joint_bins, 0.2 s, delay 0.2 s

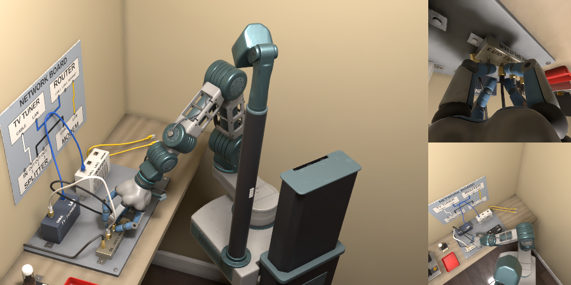R joints 0 -102 5 132 13 10 -29, 216 425 67, 11 57 -82, -59 70 41, 28, tips 0 -23 157, 25 0 158, 0 24 157, -23 0 158. Torso joints 552. Base. Camera -911 911 1312, 64 -47 -61, -55 -83 7

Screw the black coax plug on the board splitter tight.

132 165 154 99 68 158 52 45 128 128 128 128 128 128 128 126 128 128 128 128 128 128 128 128
